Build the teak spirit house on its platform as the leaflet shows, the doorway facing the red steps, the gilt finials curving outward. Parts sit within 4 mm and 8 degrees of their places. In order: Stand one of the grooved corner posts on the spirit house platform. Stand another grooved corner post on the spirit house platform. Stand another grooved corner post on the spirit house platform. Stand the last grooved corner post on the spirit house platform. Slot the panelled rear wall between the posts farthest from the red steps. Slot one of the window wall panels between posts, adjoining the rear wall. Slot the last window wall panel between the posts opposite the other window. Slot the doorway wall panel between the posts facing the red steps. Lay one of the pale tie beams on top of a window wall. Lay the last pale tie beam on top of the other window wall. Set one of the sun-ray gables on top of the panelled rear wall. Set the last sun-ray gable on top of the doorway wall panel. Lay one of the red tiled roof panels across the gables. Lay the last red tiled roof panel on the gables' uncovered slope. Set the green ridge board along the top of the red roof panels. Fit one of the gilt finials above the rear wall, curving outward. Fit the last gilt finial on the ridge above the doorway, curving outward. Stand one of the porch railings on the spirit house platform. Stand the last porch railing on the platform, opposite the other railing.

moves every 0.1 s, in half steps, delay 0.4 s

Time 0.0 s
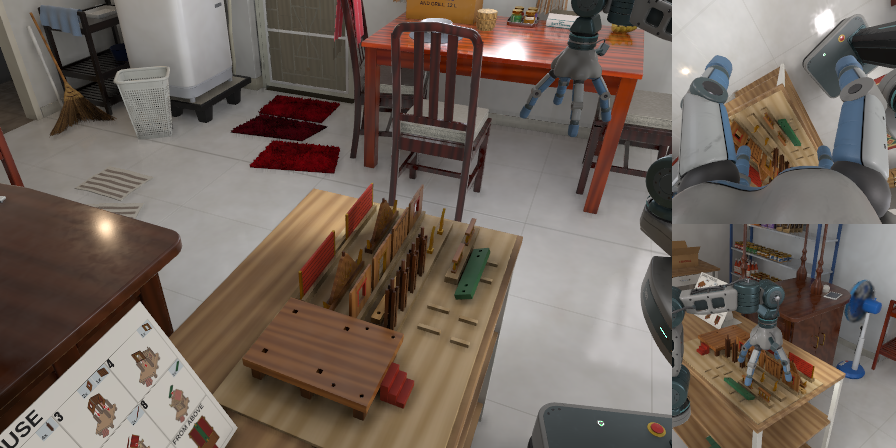C535 R631631553500600500485500401160t500407658i593500658m500593658r407500658e672575496

hold
B500500502
B500500509
B500500518
B500500527
B500500535
R499500498 B500500543
B500500550
R497498499 B500500557
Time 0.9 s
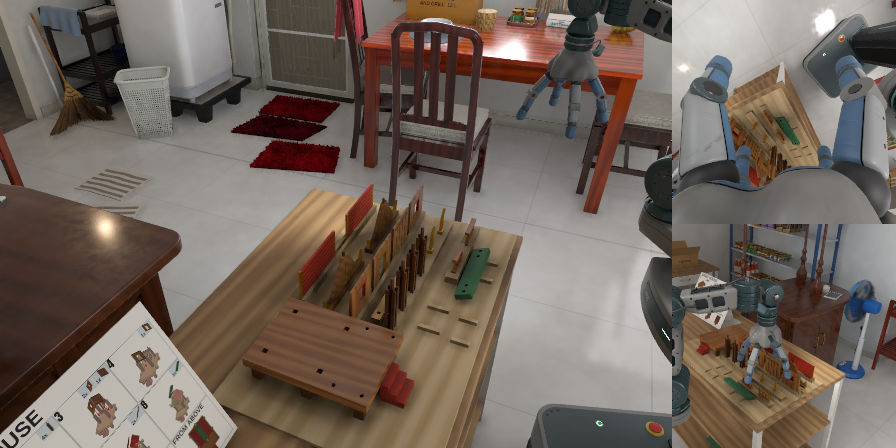C535 R627631551500600500489500401160t500407658i593500658m500593658r407500658e671575495

B500500562
B500500567
B500500572
B500500576
R499500498 B500500578
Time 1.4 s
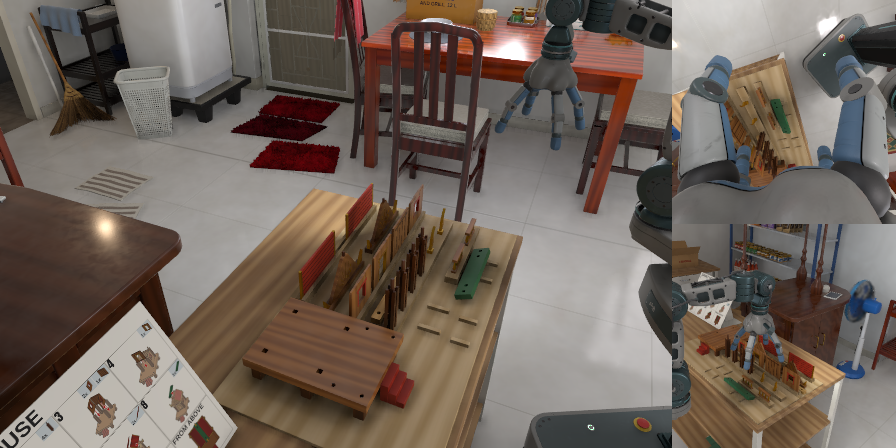C535 R609631536500600500508500400160t500407658i593500658m500593658r407500658e663575490

B500500579
B500500581
B500500581
B500500579
B500500576
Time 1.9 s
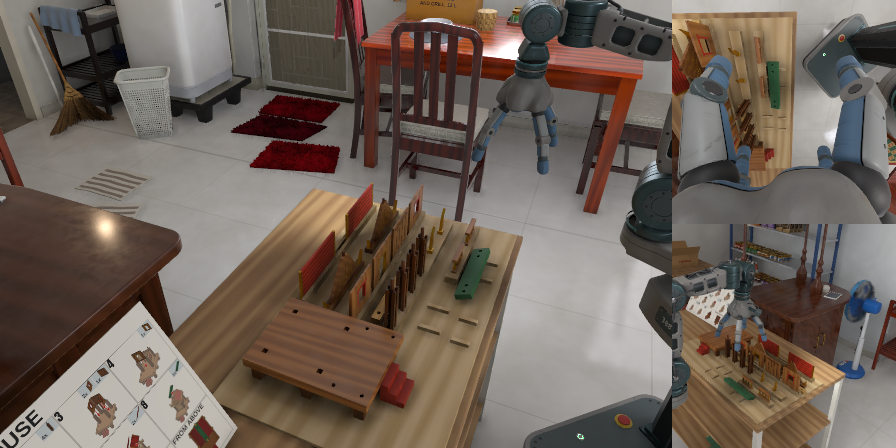C535 R588631507500600500536500407160t500407658i593500658m500593658r407500658e653575479

B500500574
B500500570
B500500565
B500500559
R501500502 B500500552
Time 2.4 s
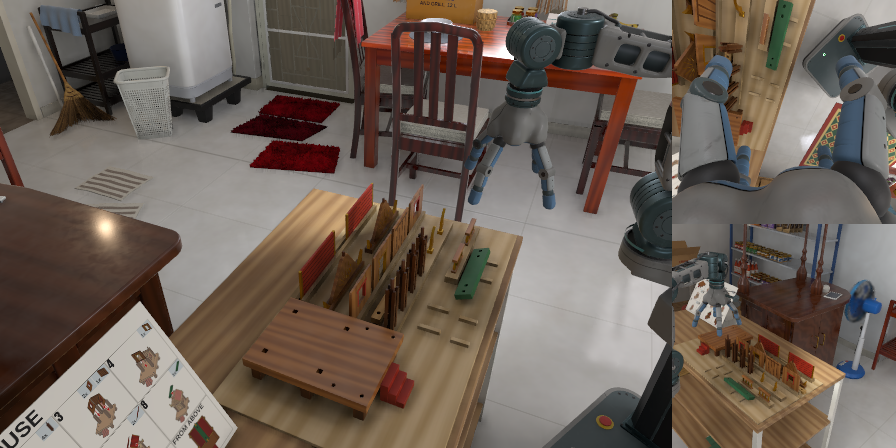C535 R576631472500600500562500422160t500407658i593500658m500593658r407500658e646575465

B500500545
B500500538
B500500530
B500500521
B500500512
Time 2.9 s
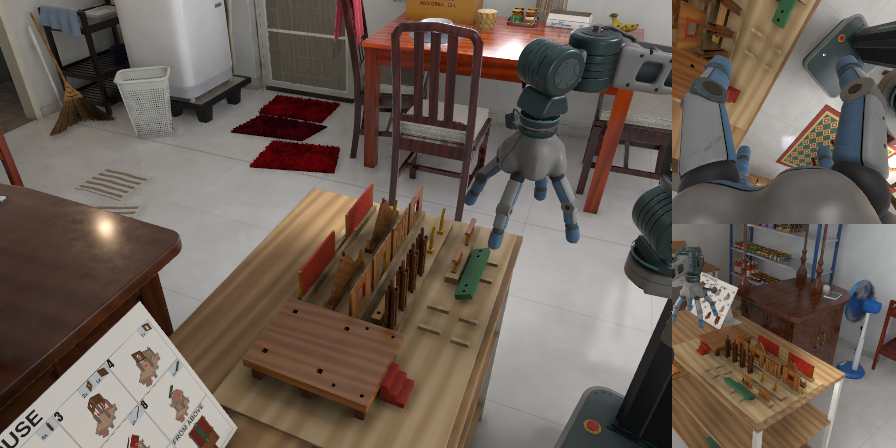C535 R574631444500600500579500438160t500407658i593500658m500593658r407500658e644575452

R499500503 B501500505
B508500501
B520500500
B533500499
B544500500
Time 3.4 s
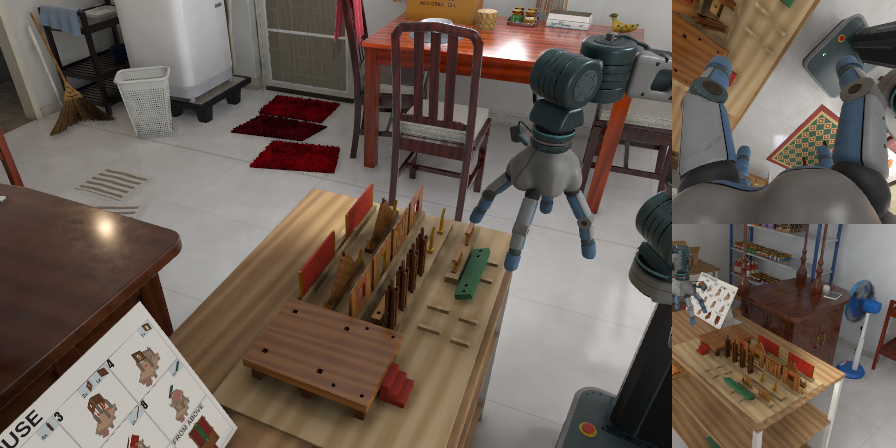C535 R575631433500600500584500445160t500407658i593500658m500593658r407500658e644575447

B552500501
B557500501
B560500501
R500500500 B561500501
B557500501
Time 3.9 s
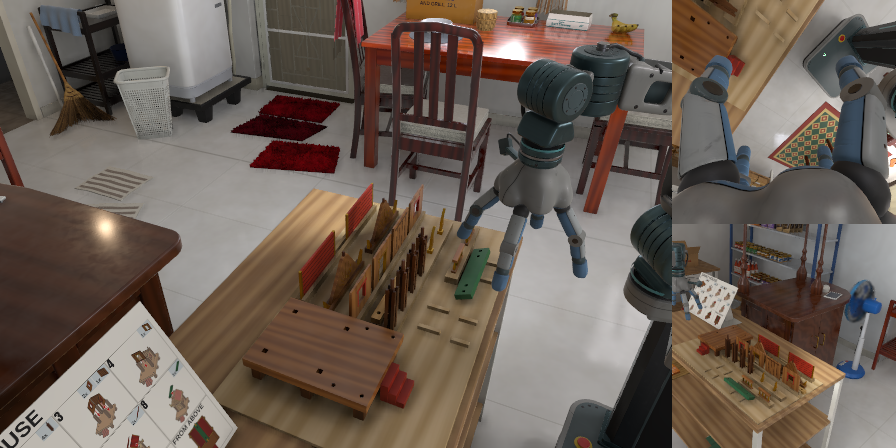C535 R566631419500600500584500446160t500407658i593500658m500593658r407500658e637575435

B550500501
B541500501
B531500501
B518500500
B506500499
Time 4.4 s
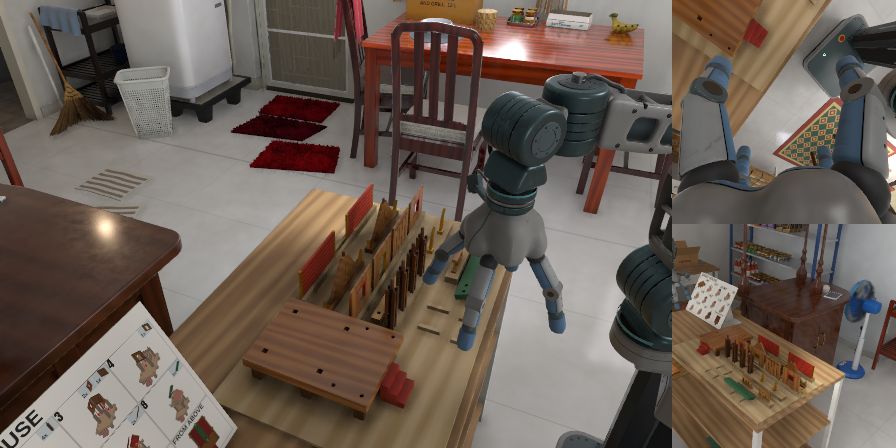C535 R548631391500600500584500446160t500407658i593500658m500593658r407500658e619575408

B501500494
B501500487
B502500478
B502500471
R501500502 B503500465
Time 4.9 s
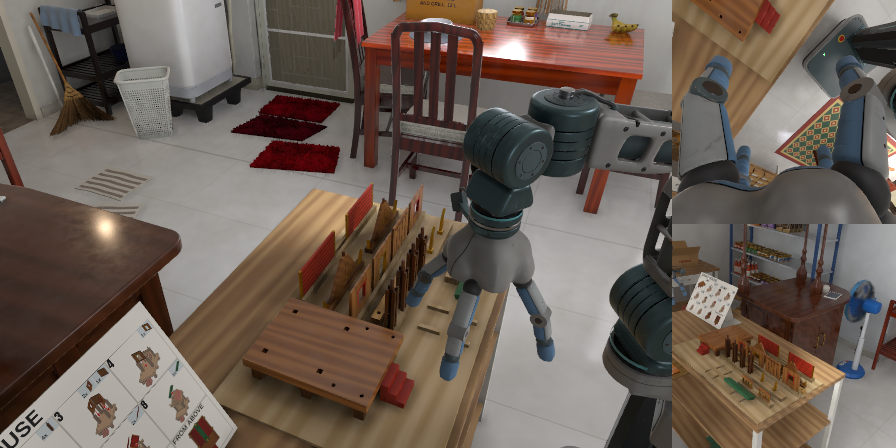C535 R542631382500600500584500446160t500407658i593500658m500593658r407500658e611575396

B505500458
R500502500 B506500452
B506500446
B506500441
R501500502 B507499436
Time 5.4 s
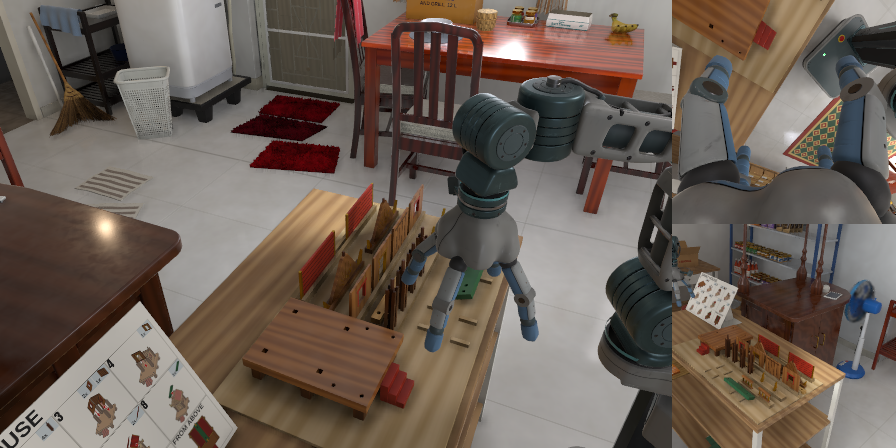C535 R540631393500600500578500437160t500407658i593500658m500593658r407500658e611575399

B508499431
B508499428
B508499425
B509499422
B509499420
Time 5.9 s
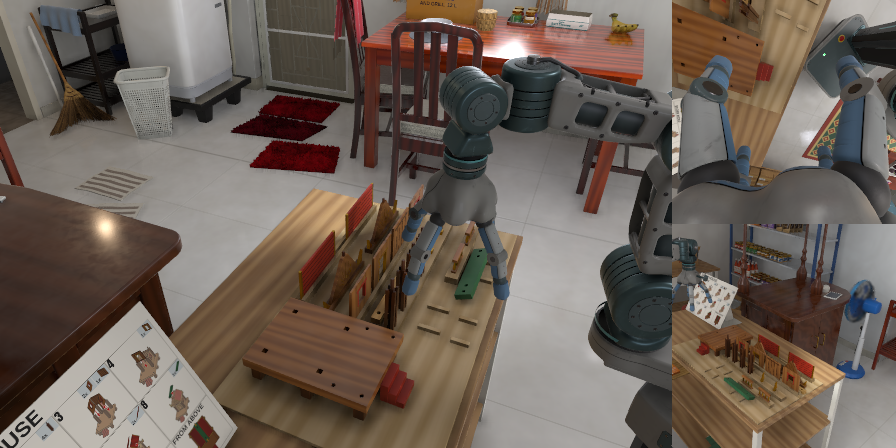C535 R540631419500600500562500421160t500407658i593500658m500593658r407500658e610575408

B509499419
R501498502 B509499419
B509499419
B509499420
B509499422
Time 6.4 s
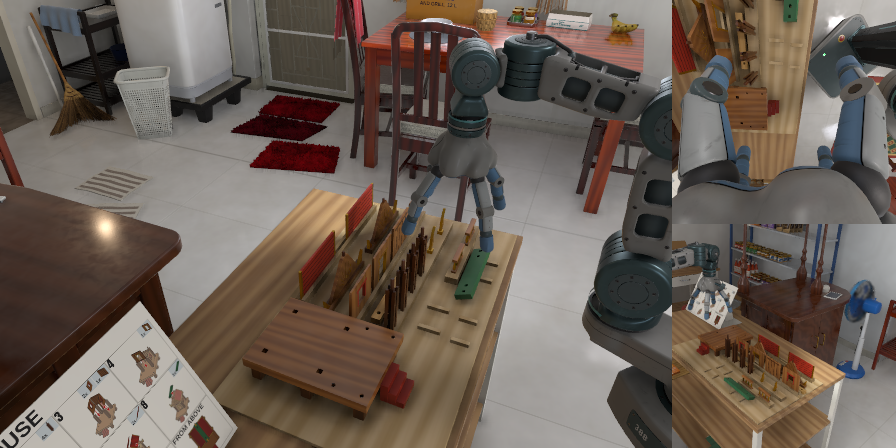C535 R548631451500600500536500407160t500407658i593500658m500593658r407500658e612575420

B509499424
B508499427
B508499431
B507499435
B507499439
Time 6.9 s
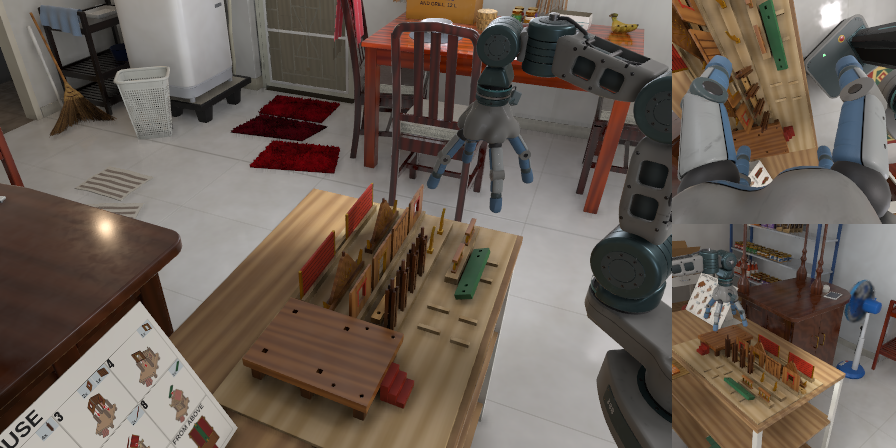C535 R566631480500600500505500400160t500407658i593500658m500593658r407500658e617575431

R499500498 B506499445
B505499451
B505500457
R500498500 B504500463
B503500470
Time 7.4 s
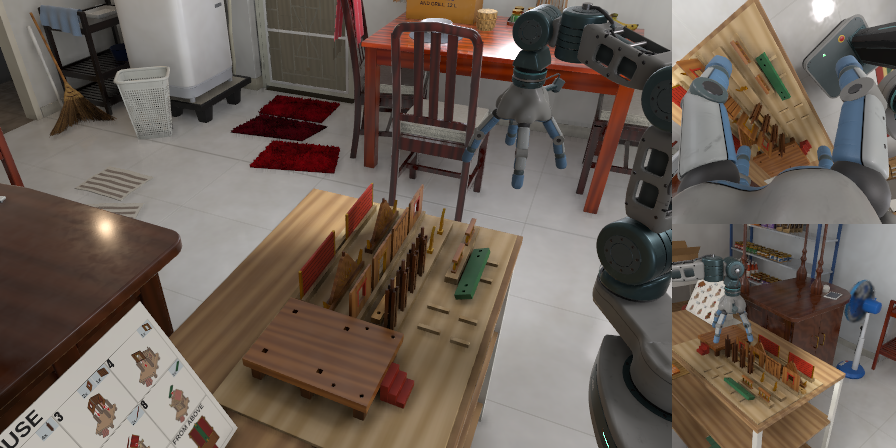C535 R587631499500600500480500402160t500407658i593500658m500593658r407500658e624575439

R499498498 B502500477
B502500484
B501500492
B504500498
B515500500
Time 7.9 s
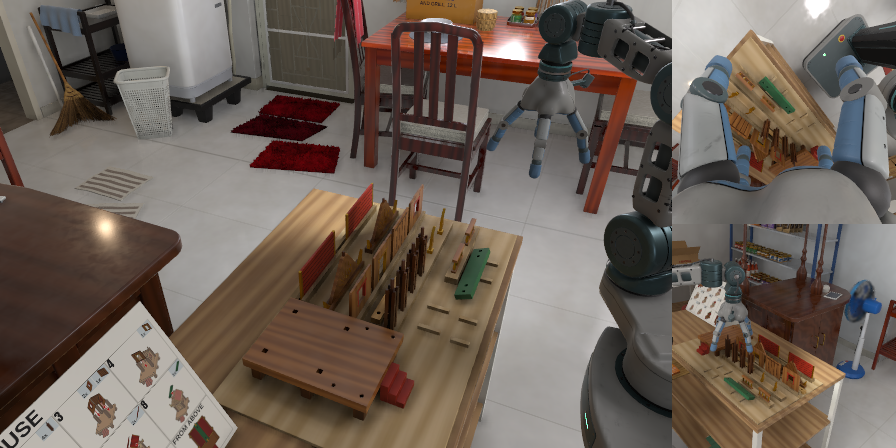C535 R601631507500600500466500406160t500407658i593500658m500593658r407500658e630575443

R496500502 B526500501
B529500502
B521500503
hold
hold
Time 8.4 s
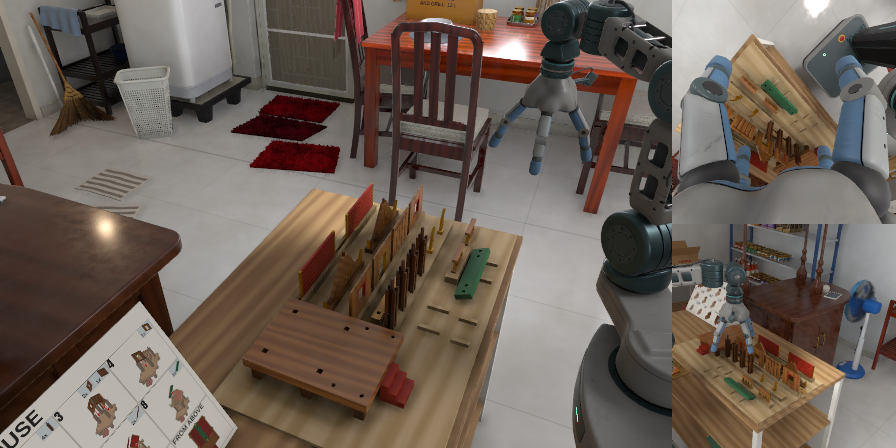C535 R600631510500600500463500407160t500407658i593500658m500593658r407500658e628575444

hold
hold
hold
hold
hold
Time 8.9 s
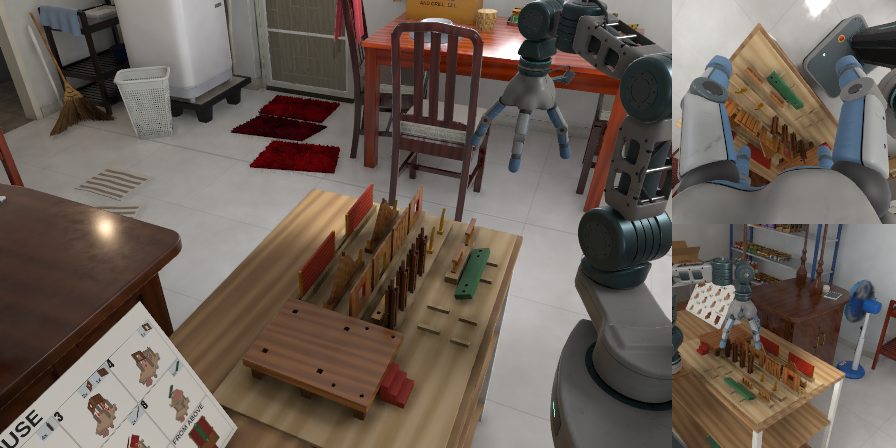C535 R592631512500600500464500407160t500407658i593500658m500593658r407500658e620575448

hold
R500496500
R500488500e500488500
R500482500e500480500
R500484500e500482500
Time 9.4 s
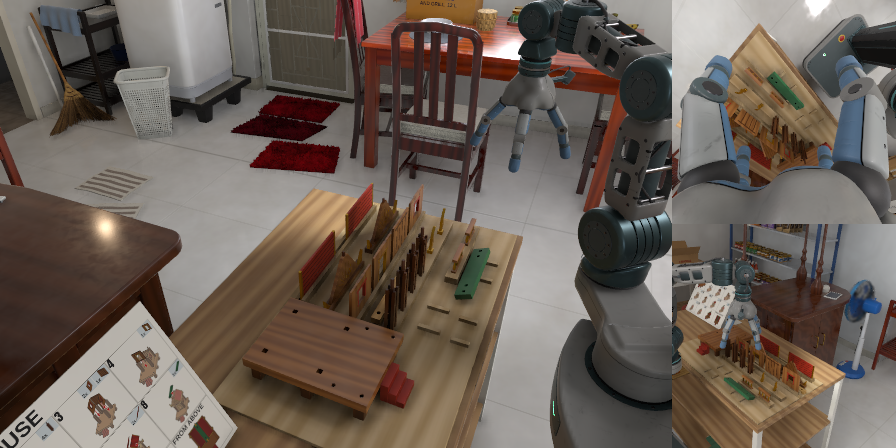C535 R592631513500600500464500407160t500407658i593500658m500593658r407500658e620575448

hold
hold
hold
hold
R494488496t500511500i490500500m500490500r510500500e480500485
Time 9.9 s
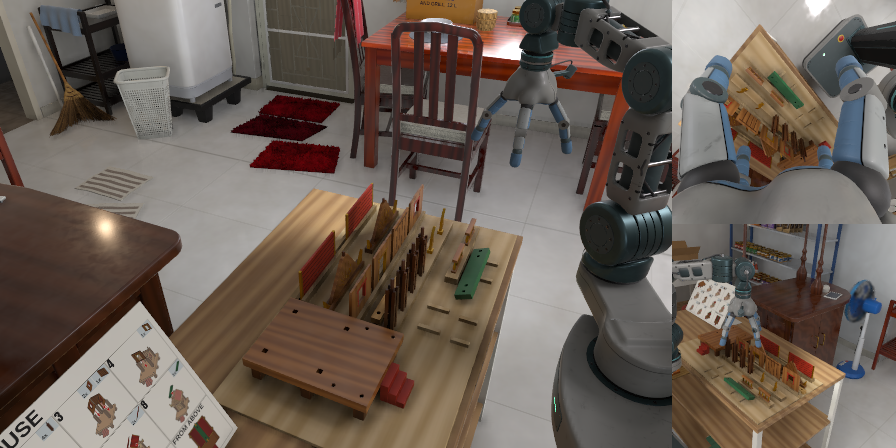C535 R592628513500600500464500407160t500407658i593500658m500593658r407500658e620572448

R489478490t500512500i488500500m500488500r512500500e472500478
R478472477t500511500i489500500m500489500r511500500e480500481
R466474465t500510499i490500499m500490499r510500499
R452486454500502500500t500511500i489500500m500489500r511500500
R441506448t500511500i489500500m500489500r511500500
R441522448t500512500i489500500m500489500r511500500
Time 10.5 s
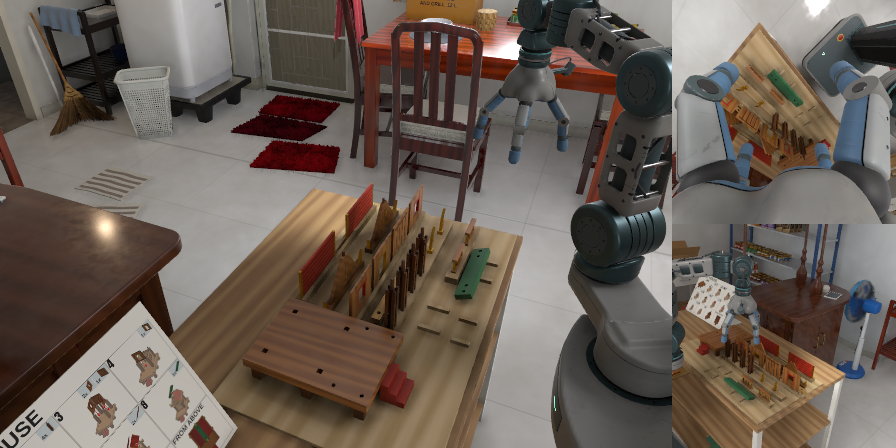C535 R590625511500600500463500407147t500417658i584500658m500584658r416500658e617572445

R443532449t500511500i489500500m500489500r511500500
R443538449t500511500i489500500m500489500r511500500
R444540451t500512500i489500500m500489500r511500500
R447540452t500512500i489500500m500489500r511500500
R447540452t500512500i488500500m500488500r512500500
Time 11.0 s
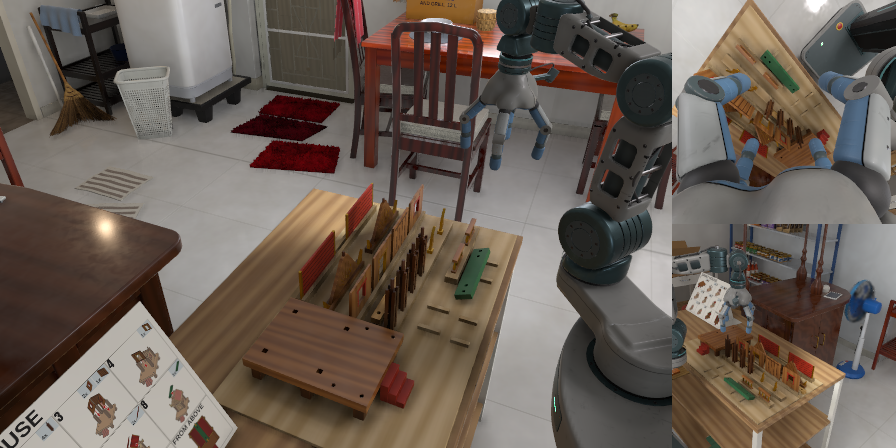C535 R577626499500600500463500407116t500434658i569500658m500569658r431500658e614572438

R446542450t500512500i488500500m500488500r512500500
R447542452500502500500t500512500i488500500m500488500r512500500
R448542454t500513500i487500500m500487500r513500500
R445542453t500513500i487500500m500487500r513500500
R445542453t500513500i487500500m500487500r513500500
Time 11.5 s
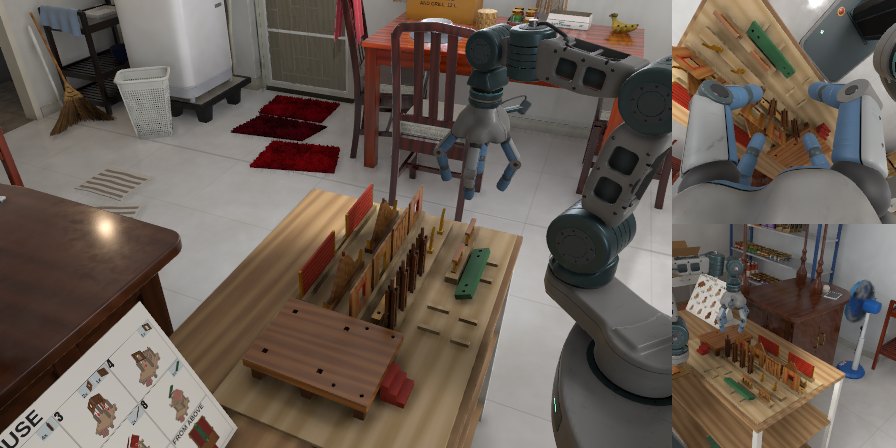C535 R562637486500600500463500407081t500452658i552500658m500552658r448500658e612572434

R445540453t500506500i487500500m500487500r513500500
R446542455t500506500i488500500m500488500r512500500
R446544455499502503500t500505499i494500498m500494498r506500498
R448544454t500502499i498500499m500498499r502500499
R448546456t500501500i498500500m500498500r502500500
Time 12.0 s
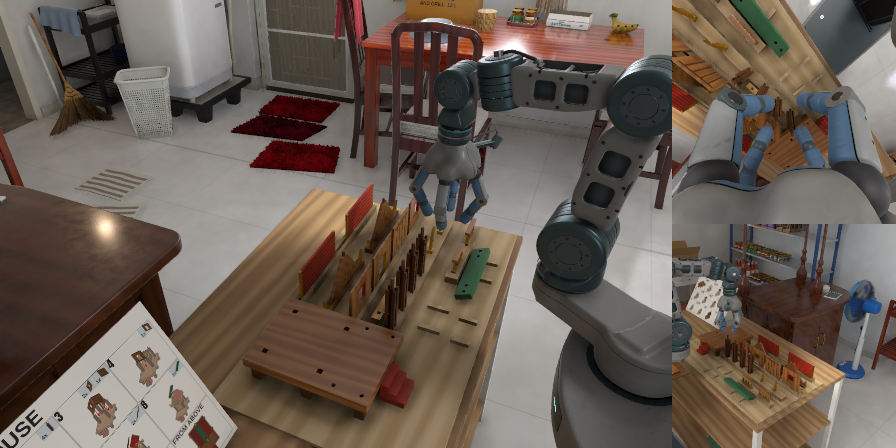C535 R547649473501600500462501408043t500472658i534500658m500534658r466500658e606572433

R449548458
R453550460
R459552464500502500500m500499500r501500500
R468550473
R478548482
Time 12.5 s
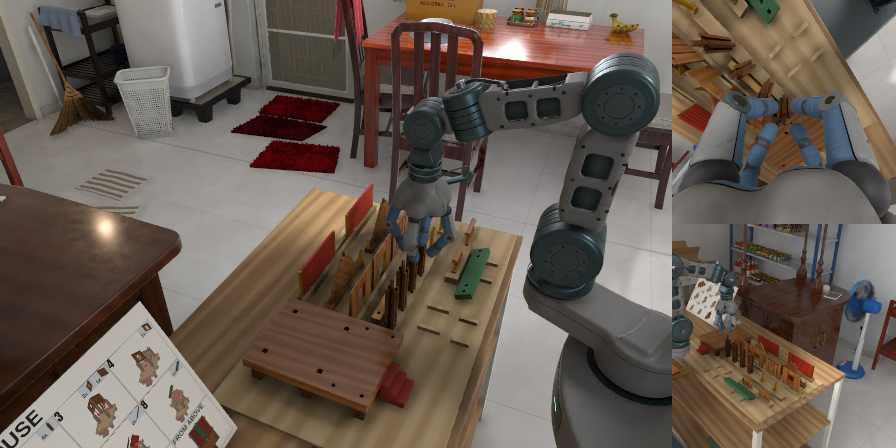C535 R533661461500600500461500408031t500476657i526500657m500526657r474500657e596572433

R489546492
R496544497
R500542500
R502536499
R505534497
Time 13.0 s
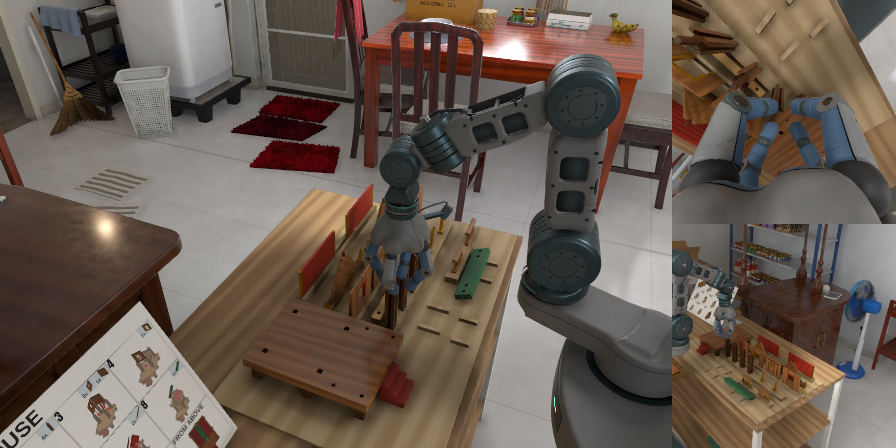C535 R524675453501600500460500408029t500476658i524500658m500524658r476500658e583572434

Rr495500504
Rr492500506
Rr497500502
Rr499500500
Rr501500499
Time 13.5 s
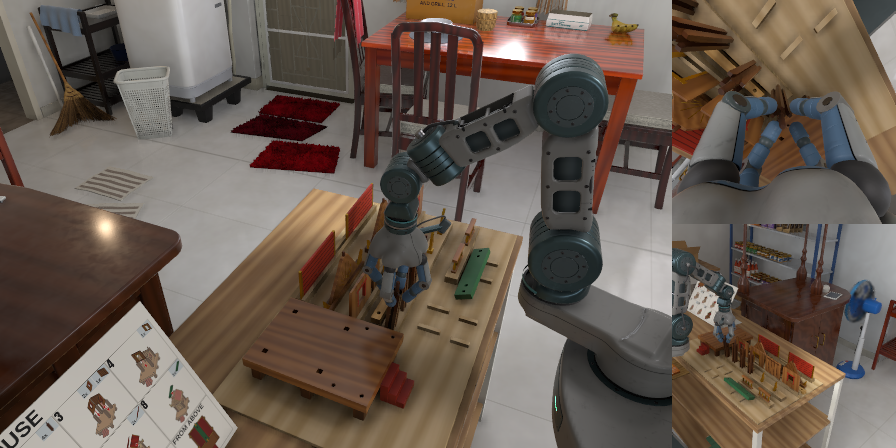C535 R523682453499600500460500408030t500475658i524500658m500524658r479500655e578572435

R498498501
hold
hold
R497498508
R493498514500502500500
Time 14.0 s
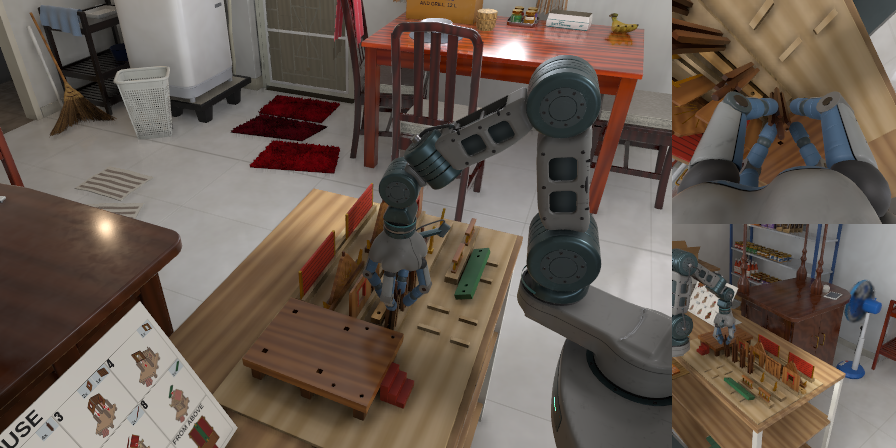C535 R523683453500600500460500408029t500476658i524500658m500524658r475500658e577573435

R492498517500504500500
R494498516500504500500
hold
R497500504
R498500501
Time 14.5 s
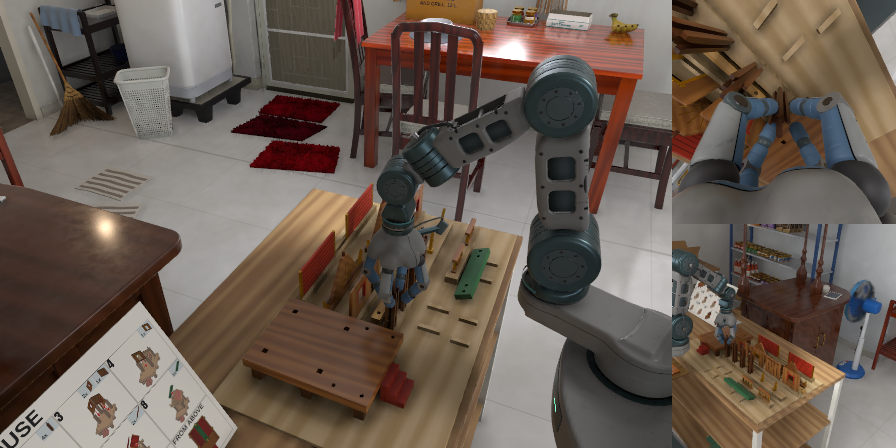C535 R522683455500600500459500409029t500476658i524500658m500524658r476500658e576573436

hold
hold
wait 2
R501502497
hold
R500500500
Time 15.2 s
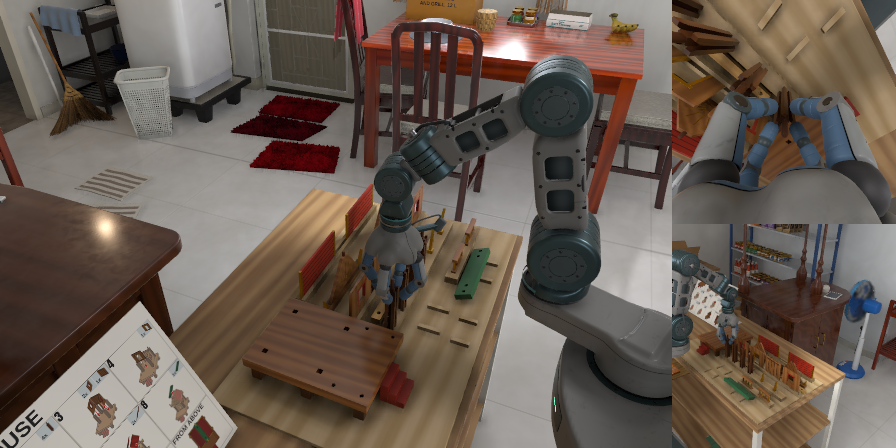C535 R522682457500600500458500409029t500476658i524500658m500524658r476500658e575573437

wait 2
Rt500506500i494500500m500495500r505500500
hold
Rt500506500i494500500m500495500r505500500
Rt500506500i494500500m500494500r505500500
Rt500506500i494500500m500495500r505500500
Rt500502499i498500499m500498499r501500499
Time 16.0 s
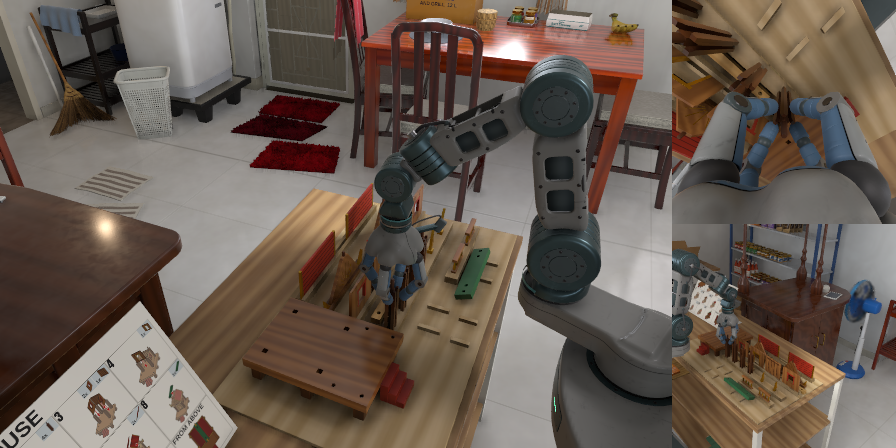C535 R522683457500600500458500409028t500477658i523500658m500524658r476500658e575573437

Rt500507496i490500495m500490495r509500495
Rt500512492i482500489m500482489r518500490
Rt500516491i476500486m500476486r523500487
Rm500477487
R500490500i478500487m500478488r521500488
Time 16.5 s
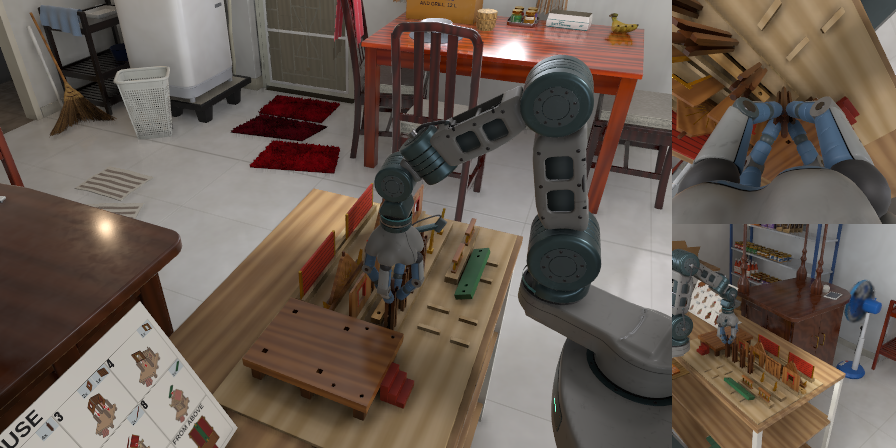C535 R522682457500600500458500409017t500483659i518500659m500519659r481500658e575573437

R500474500
R492454497
R478440490
R453436480
R423440468500502500500
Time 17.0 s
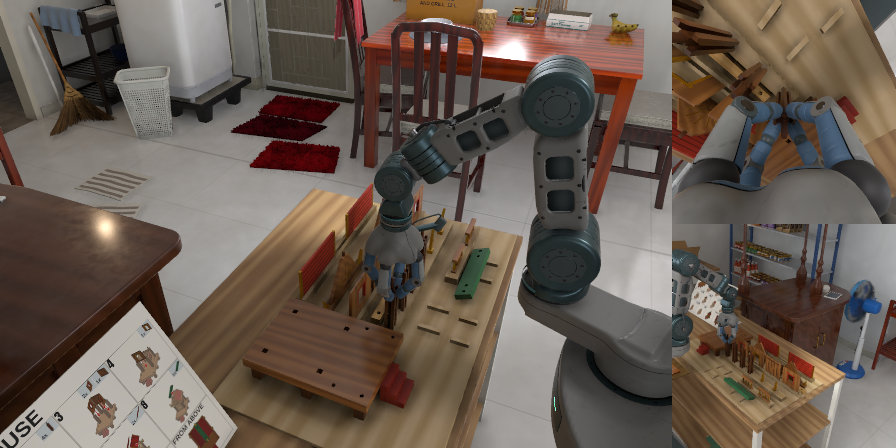C535 R522681457500600500458500409014t500484657i516500657m500517657r483500657e576573437

R399448459
R388456453
R385464452
R383474453
R381486454
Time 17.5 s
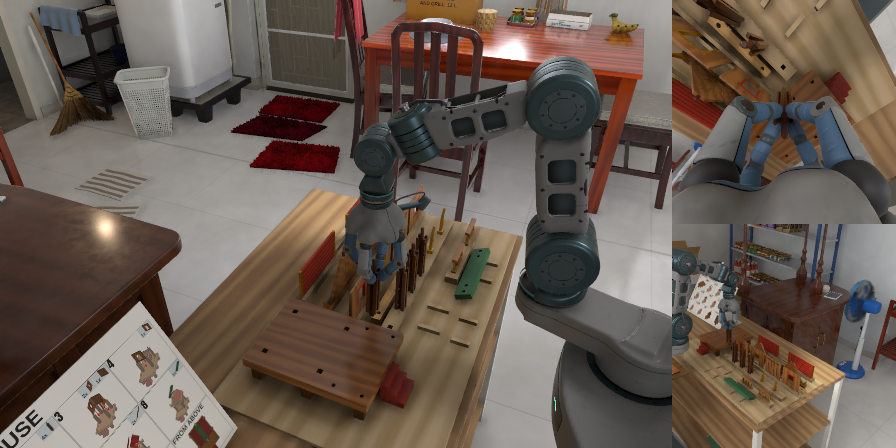C535 R509665452500600500457500410014t500484657i516500657m500517657r483500657e575573433

R380498452
R388514453
R398530457
R424538469501502502500
R457542483
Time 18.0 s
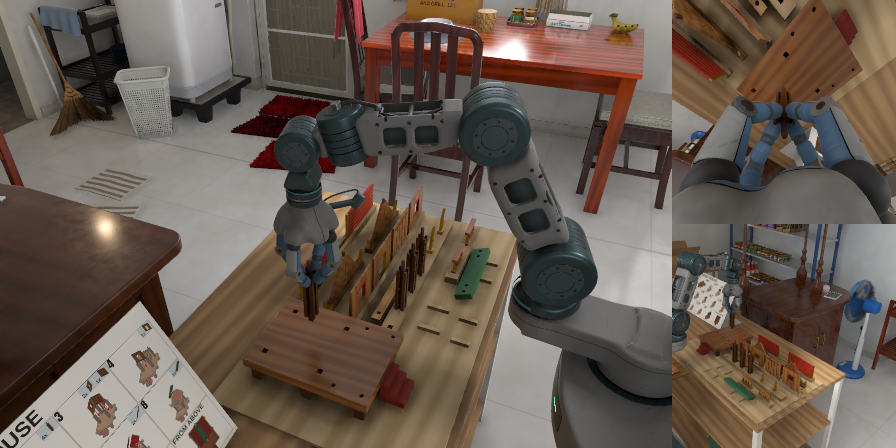C535 R478658440501600500457500410014t500484657i516500657m500517657r483500657e551580428

R483532492
R496516500
hold
hold
hold
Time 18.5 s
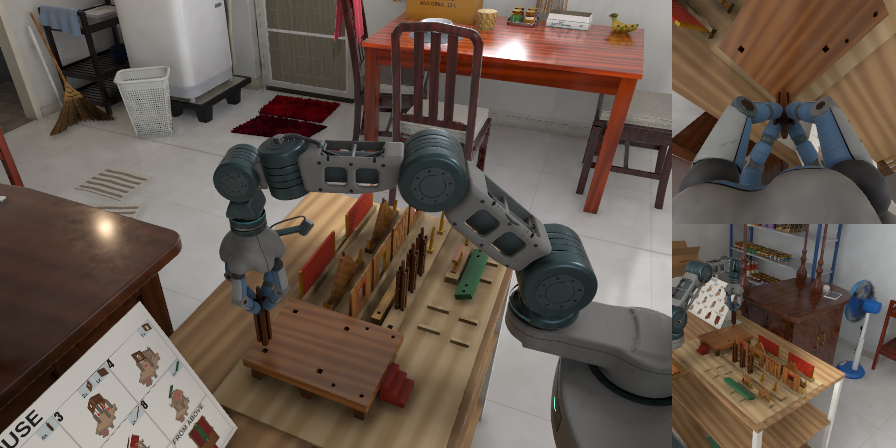C535 R459666431501600500457500410014t500484657i516500657m500517657r483500657e530595423

R500510500
R499522498
R501528497
R501524497
R502514499
hold
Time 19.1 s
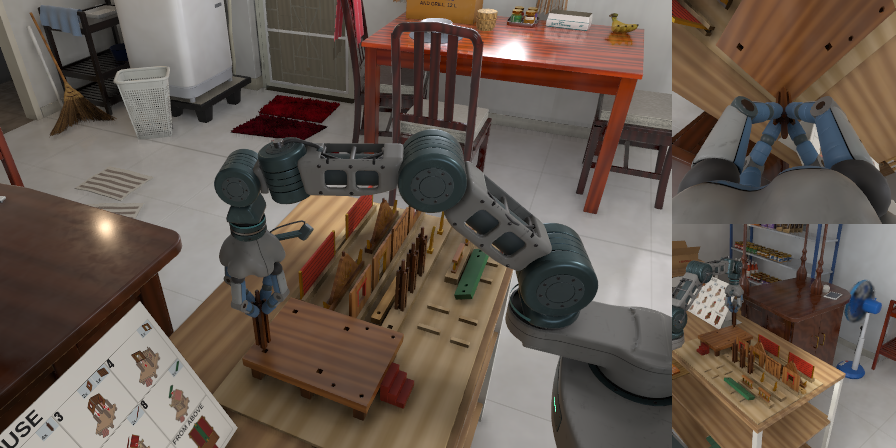C535 R458668431500600500457500410014t500484657i516500657m500517657r483500657e530596423

hold
Rt500511494i483500490m500483491r516500492
Rt500504498i494500497m500494497r505500497
Rt500499500i501500500m500501500r499500500
Rt500497500i503500500m500503500r497500500
Rt500495500i505500500m500505500r495500500
Rt500493500i507500500m500506500r493500500
Ri505500500m500504500r496500500
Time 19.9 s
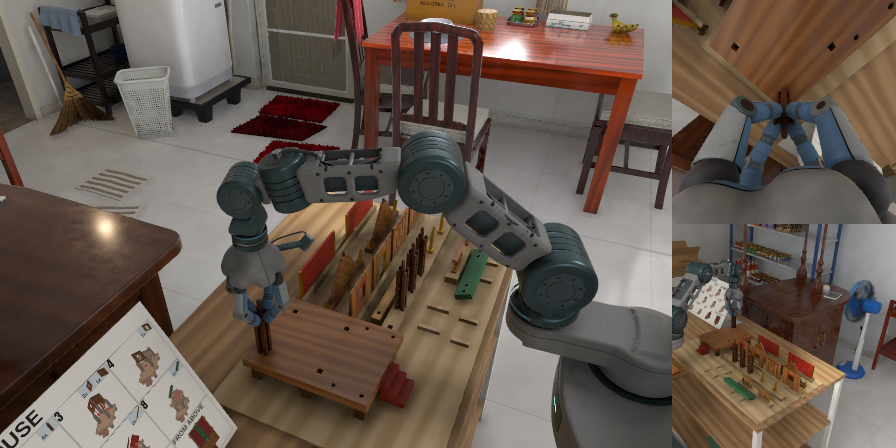C535 R459672431500600500457500410015t500483657i517500657m500518657r482500657e530596423

R499498503t500497500
hold
hold
R500498500
R500484500
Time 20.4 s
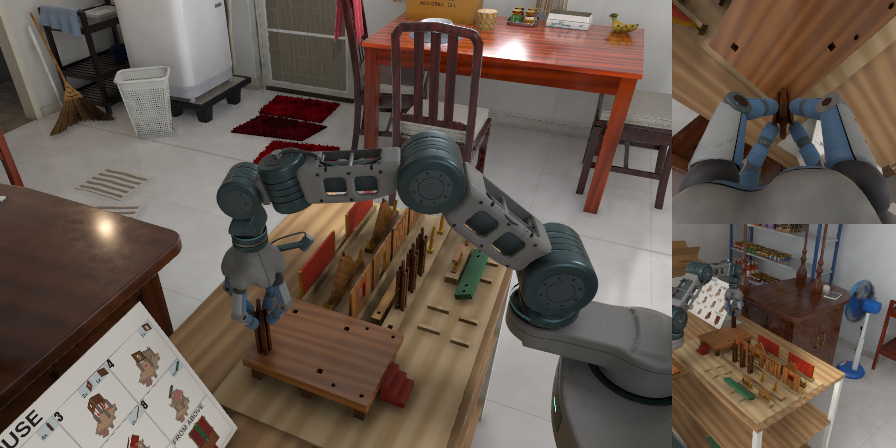C535 R459673431500600500457500410029t500476657i524500658m500524657r476500657e529596423

R502464499
R505444502
R514432507
R536438521
R561452536
R583472550
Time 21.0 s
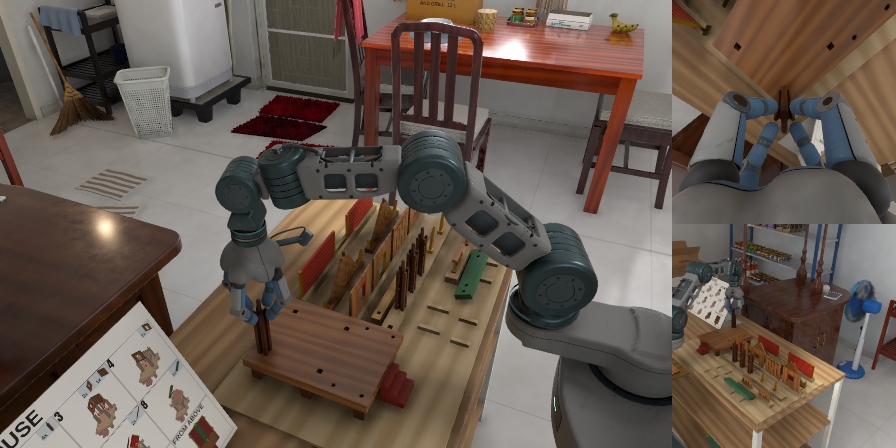C535 R459669431500600500457500410029t500476657i524500658m500524657r476500657e530596423

R598488558499498498500
R603500564
R604506566
R604510562
R603514560
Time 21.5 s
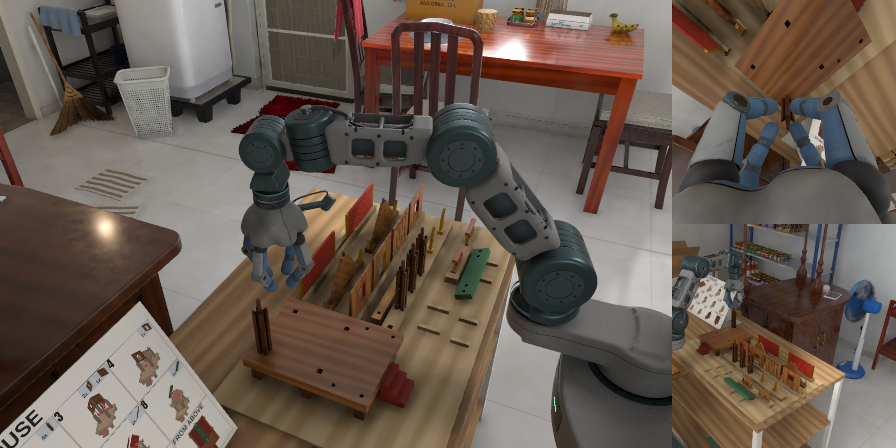C535 R471655438499600500457500410029t500476657i524500658m500524657r476500657e542585426

R603518560
R603522560
R600532557
R595542553
R578556543
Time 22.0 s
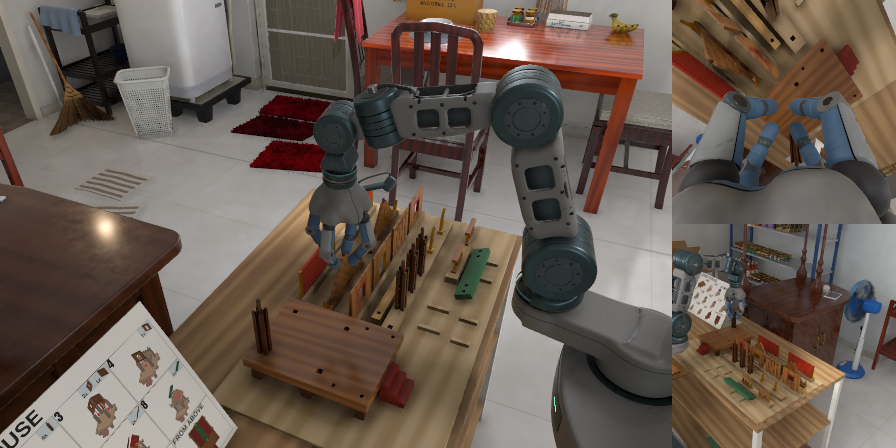C535 R499657455500600500457500410029t500476657i524500658m500524657r476500657e566575434

R557564533
R533564518
R511558506
R502550499
R500538500
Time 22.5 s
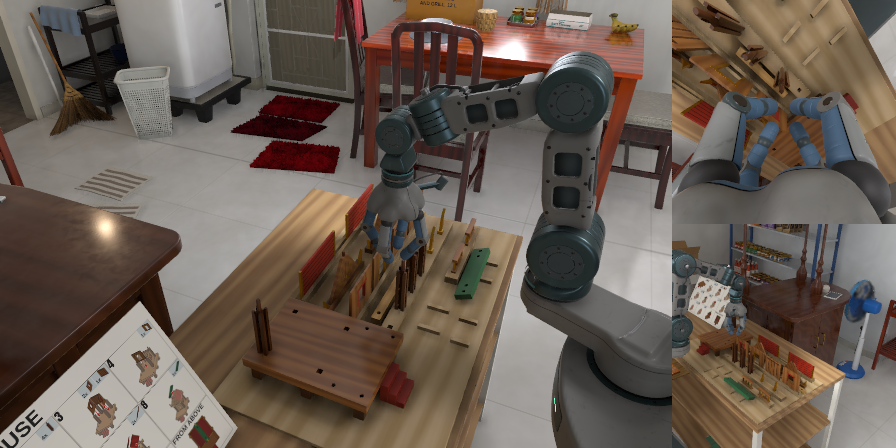C535 R524667469500600500457500409029t500476657i524500658m500524657r476500657e582572438

R501520502
hold
R500500500
hold
Rt500505500i495500500m500495500r504500500
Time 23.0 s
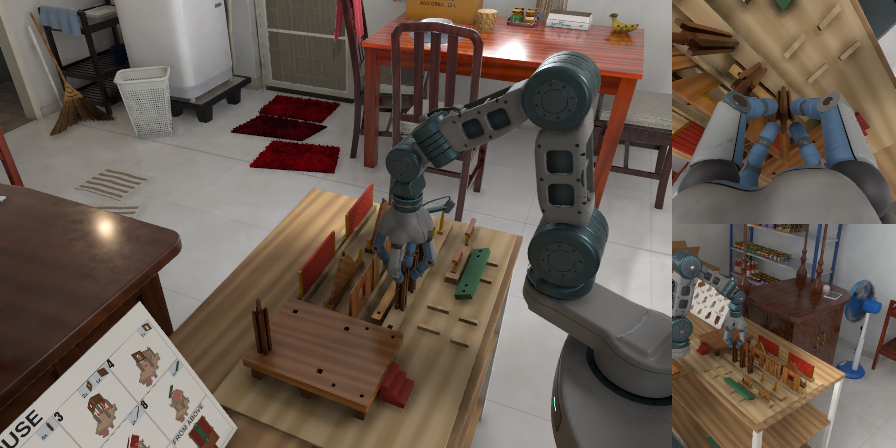C535 R529682471500600500457500410029t500476657i524500658m500524657r476500657e578574443

hold
Rt500505500i495500500r504500500
Rt500505500i495500500m500495500r504500500
Rt500505500i495500500m500495500r504500500
Rt500503500i495500500m500498500r504500500
Rt500503499i496500498m500496498r503500499
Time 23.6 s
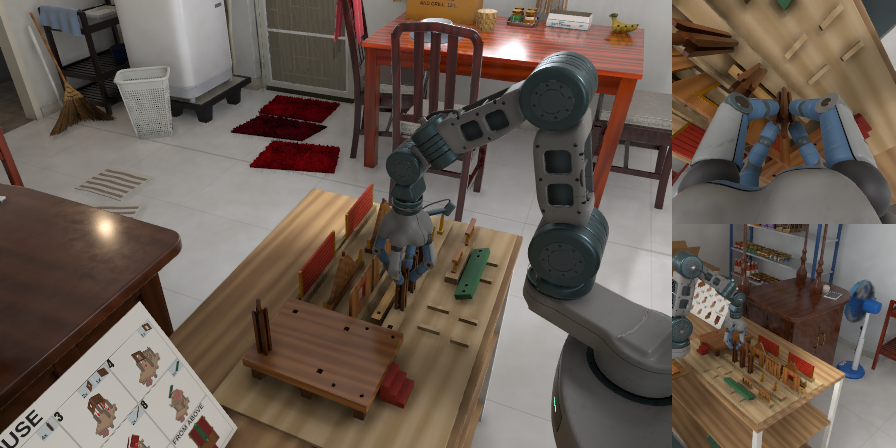C535 R529683472500600500457500410023t500479657i521500658m500521657r478500657e578574443

Rt500508495i487500493m500487493r511500494
Rt500514492i480500488m500479488r519500489
Rt500515491i477500486m500477486r521500487
R500496500t500514492i478500487m500478487r520500488
R500482500r520500489
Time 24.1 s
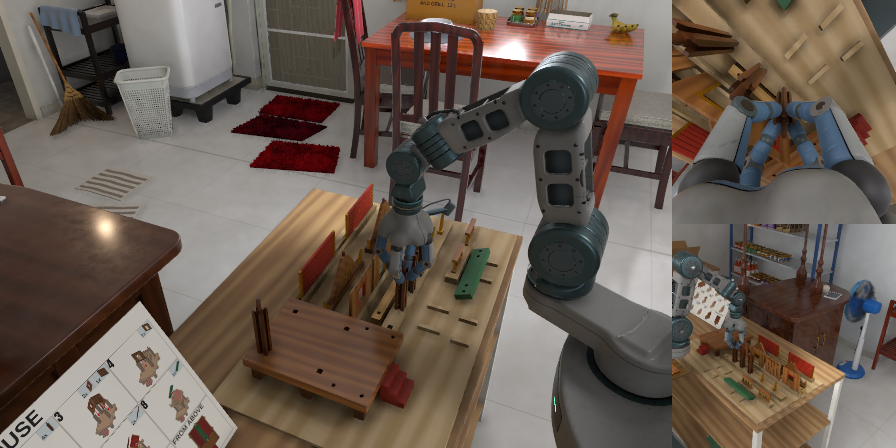C535 R529683472500600500457500410017t500483658i517500658m500518658r482500658e578574443

R499464498t500514493
R489450485
R477444469
R454444444
R437448421
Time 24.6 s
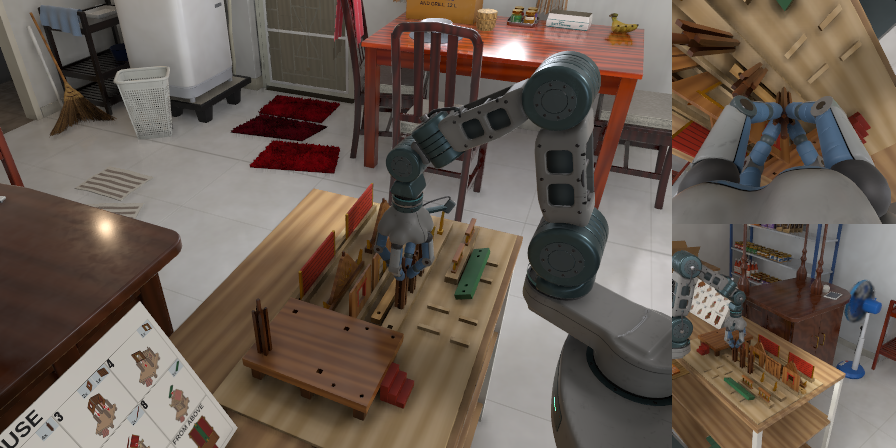C535 R529680472500600500457500410014t500484657i516500657m500517657r483500656e579573442

R426456409
R425466405
R424472403
R422474404
R421480402
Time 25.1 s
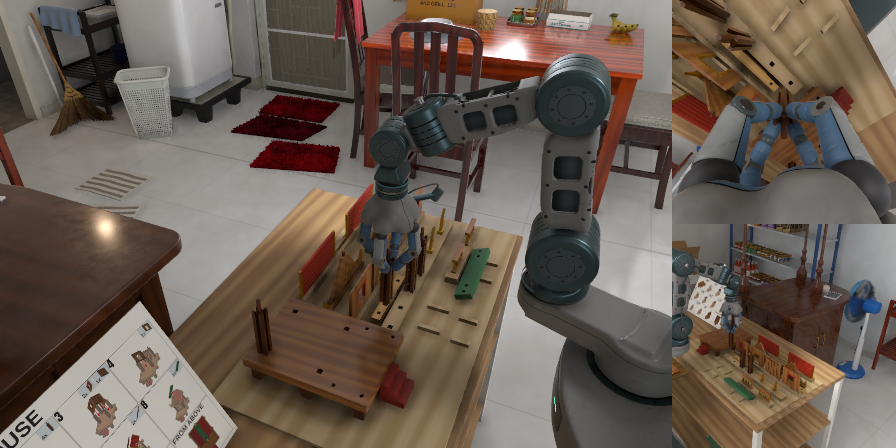C535 R517666458500600500457500410014t500484657i516500657m500517657r483500656e580572435

R422490404
R431512413
R442530428499502503500
R464538455
R482536480
